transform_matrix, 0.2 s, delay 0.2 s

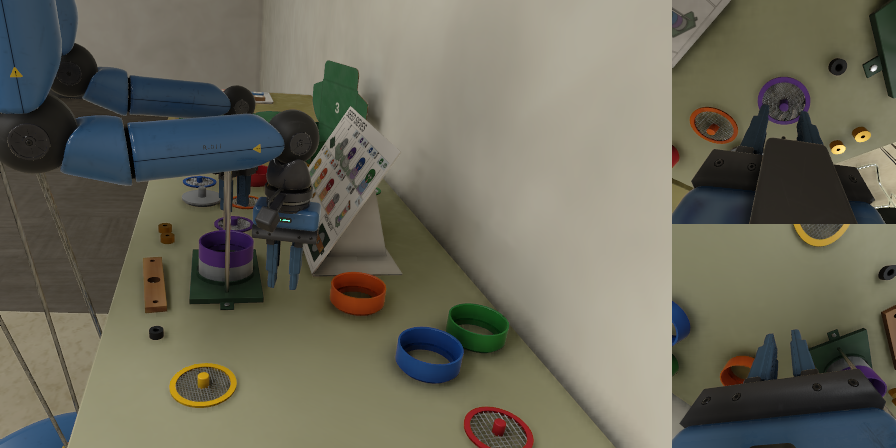R 405 -239 98, 0 0 -100, -87 50 0, 22. L 461 192 54, 0 0 -100, -87 -49 0, 42. Base. Camera 104 -940 513, 44 81 -38, 89 -44 9
right matrix: -0.498 -0.867 -0.001 0.405 -0.867 0.498 -0.001 -0.239 0.001 0.001 -1.000 0.098; gripper: 0.022
left matrix: 0.494 -0.869 -0.003 0.461 -0.869 -0.494 0.004 0.192 -0.005 0.001 -1.000 0.054; gripper: 0.042
base: 0.000 0.000 0.000

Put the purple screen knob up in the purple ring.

right matrix: -0.500 -0.866 -0.003 0.406 -0.866 0.500 -0.001 -0.239 0.002 0.002 -1.000 0.098
left matrix: 0.494 -0.869 -0.006 0.461 -0.869 -0.494 -0.004 0.192 0.001 0.007 -1.000 0.023; gripper: 0.002
